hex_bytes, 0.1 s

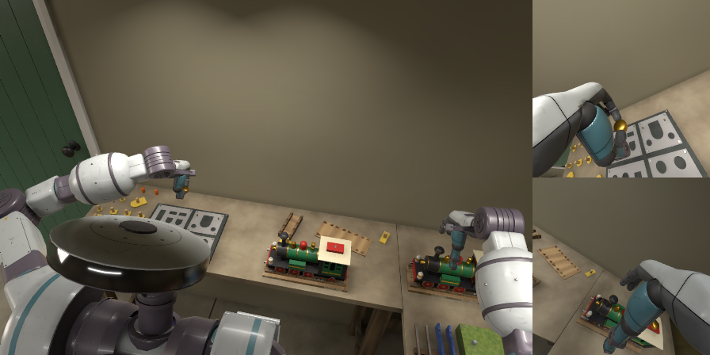R 559 862 712, 0 100 0, 22 0 98, 114, tips 21 -9 153, 34 126 155, 9 125 155. L -293 896 990, -1 100 1, -5 1 -100, 11, tips 24 -36 133, 26 -78 135, 9 -56 79. Base. Camera 1115, 0 64 77, 100 -1 0

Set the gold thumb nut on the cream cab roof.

8008008008058087F30BE8008008008008008008008008009578447FD8048028FFFFF800800800800800800800800800800800800
